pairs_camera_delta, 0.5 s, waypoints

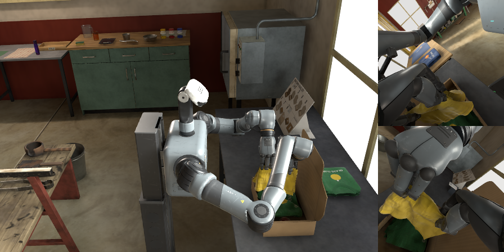R 452 199 1585, 4 86 51, 7 -51 86, 0, tips 15 35 123, 24 50 125, 6 51 125, -13 48 121. L 338 182 1587, 4 88 47, 7 -47 88, 0, tips 15 -35 124, 24 -51 125, 6 -52 125, -13 -48 121. Base. Camera 1210, -4 -87 -48

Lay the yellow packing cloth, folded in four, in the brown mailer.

R: position x=-1 y=+1 z=-2 rotation rx=+0.0 ry=+0.0 rz=-0.1 thumb thumb_x=+6 thumb_y=+33 thumb_z=-15 index index_x=-2 index_y=-21 index_z=-10 middle middle_x=+0 middle_y=-13 middle_z=-7 ring ring_x=+0 ring_y=+0 ring_z=-1 | L: position x=-1 y=+1 z=-1 rotation rx=+0.1 ry=+0.0 rz=-0.1 thumb thumb_x=+6 thumb_y=-35 thumb_z=-17 index index_x=-2 index_y=+21 index_z=-10 middle middle_x=+0 middle_y=+11 middle_z=-6 ring ring_x=+0 ring_y=+0 ring_z=+0 | base forward=+11 left=+0 turn_left=+4.4
